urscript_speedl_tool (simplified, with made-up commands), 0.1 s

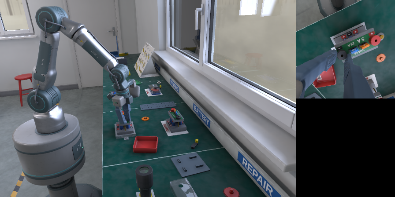R -135 532 1001, 5 100 7, 49 -9 87, 25. Base. Camera 629, -2 39 92, 100 5 0

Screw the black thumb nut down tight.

speedl(in_tool([-0.013, -0.020, -0.001, 0.03, -0.16, 1.75]), a=5)
rq_move(198)
set_base([0.000, 0.000, 0.00])
